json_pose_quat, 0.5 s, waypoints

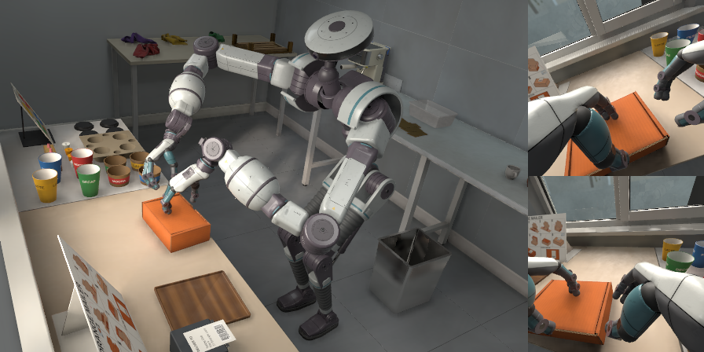R 721 -160 855, -2 57 -82, 100 -5 -6, 48, tips 21 24 153, 30 92 154, 6 92 154. L 709 -22 848, -7 -21 -98, -99 -8 9, 76, tips 21 -13 154, 30 -103 155, 7 -115 153. Base. Camera 1297 1310 1784, -50 -72 -48, -85 52 11
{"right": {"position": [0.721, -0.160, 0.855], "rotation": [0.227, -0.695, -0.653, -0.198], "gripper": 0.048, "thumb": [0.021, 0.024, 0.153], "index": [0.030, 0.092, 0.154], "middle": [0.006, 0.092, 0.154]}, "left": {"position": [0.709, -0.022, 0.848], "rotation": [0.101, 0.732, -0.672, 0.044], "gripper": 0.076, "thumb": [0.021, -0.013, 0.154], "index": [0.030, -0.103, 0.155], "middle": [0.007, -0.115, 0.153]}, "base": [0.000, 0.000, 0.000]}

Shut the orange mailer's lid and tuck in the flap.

{"right": {"position": [0.721, -0.159, 0.855], "index": [0.029, 0.092, 0.154]}, "left": {"position": [0.708, -0.023, 0.842], "rotation": [0.127, 0.734, -0.667, 0.025], "gripper": 0.084, "thumb": [0.021, -0.006, 0.154], "index": [0.030, -0.111, 0.155], "middle": [0.006, -0.109, 0.155]}}
